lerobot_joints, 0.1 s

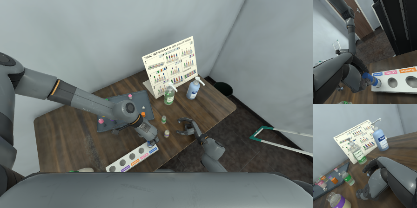R joints -24 25 -24 88 -35 23 117, 409 -139 38, 24 89 -40, 97 -26 0, 54, tips 17 11 123, 27 82 125, 6 83 124, -13 40 66. L joints 80 53 -125 111 -36 22 73, 304 35 109, -1 -5 -100, 50 86 -5, 14, tips 17 -31 122, 25 -62 124, 6 -60 124, -14 -43 56. Torso joints 735. Base. Head 0 57. Camera 120 0 727, 55 0 -84, 0 -100 0
{"right_j1.pos": -24.3, "right_j2.pos": 25.4, "right_j3.pos": -24.3, "right_j4.pos": 87.6, "right_j5.pos": -34.9, "right_j6.pos": 22.8, "right_j7.pos": 117.3, "right_grip.pos": 57, "right_thumb_x.pos": 16.9, "right_thumb_y.pos": 11.5, "right_thumb_z.pos": 123.4, "right_index_x.pos": 26.8, "right_index_y.pos": 82.0, "right_index_z.pos": 124.8, "right_middle_x.pos": 5.6, "right_middle_y.pos": 82.5, "right_middle_z.pos": 124.4, "right_ring_x.pos": -13.1, "right_ring_y.pos": 40.1, "right_ring_z.pos": 66.5, "left_j1.pos": 79.8, "left_j2.pos": 53.0, "left_j3.pos": -124.7, "left_j4.pos": 110.9, "left_j5.pos": -35.9, "left_j6.pos": 21.8, "left_j7.pos": 73.4, "left_grip.pos": 14, "left_thumb_x.pos": 16.9, "left_thumb_y.pos": -30.9, "left_thumb_z.pos": 122.5, "left_index_x.pos": 24.9, "left_index_y.pos": -61.9, "left_index_z.pos": 124.0, "left_middle_x.pos": 5.6, "left_middle_y.pos": -60.0, "left_middle_z.pos": 123.8, "left_ring_x.pos": -13.6, "left_ring_y.pos": -43.3, "left_ring_z.pos": 56.1, "t1.pos": 735.1, "forward.pos": 0.0, "left.pos": 0.0, "turn_left.pos": 0.0, "pan.pos": -0.1, "tilt.pos": 57.0}

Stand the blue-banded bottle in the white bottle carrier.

{"right_j1.pos": -24.3, "right_j2.pos": 25.4, "right_j3.pos": -24.3, "right_j4.pos": 87.6, "right_j5.pos": -34.9, "right_j6.pos": 22.9, "right_j7.pos": 117.3, "right_grip.pos": 56, "right_thumb_x.pos": 16.8, "right_thumb_y.pos": 11.7, "right_thumb_z.pos": 123.4, "right_index_x.pos": 26.8, "right_index_y.pos": 81.8, "right_index_z.pos": 124.8, "right_middle_x.pos": 5.6, "right_middle_y.pos": 82.7, "right_middle_z.pos": 124.5, "right_ring_x.pos": -13.4, "right_ring_y.pos": 40.1, "right_ring_z.pos": 65.9, "left_j1.pos": 79.4, "left_j2.pos": 52.7, "left_j3.pos": -124.6, "left_j4.pos": 110.4, "left_j5.pos": -35.9, "left_j6.pos": 21.6, "left_j7.pos": 73.2, "left_grip.pos": 0, "left_thumb_x.pos": 23.3, "left_thumb_y.pos": -72.8, "left_thumb_z.pos": 99.6, "left_index_x.pos": 22.8, "left_index_y.pos": -38.9, "left_index_z.pos": 113.8, "left_middle_x.pos": 5.6, "left_middle_y.pos": -39.0, "left_middle_z.pos": 111.3, "left_ring_x.pos": -13.4, "left_ring_y.pos": -42.7, "left_ring_z.pos": 56.5, "t1.pos": 735.2, "forward.pos": 0.0, "left.pos": 0.0, "turn_left.pos": 0.0, "pan.pos": -0.1, "tilt.pos": 56.9}
